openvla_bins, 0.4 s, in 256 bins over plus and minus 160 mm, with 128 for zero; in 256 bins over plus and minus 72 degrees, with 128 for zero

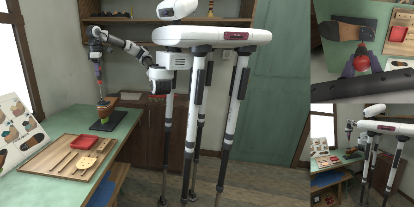R -333 -176 1008, -2 93 35, 14 35 -93, 31. Base. Camera 521, 2 -94 -35

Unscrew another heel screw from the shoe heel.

129 124 130 127 211 159 50 128 128 128
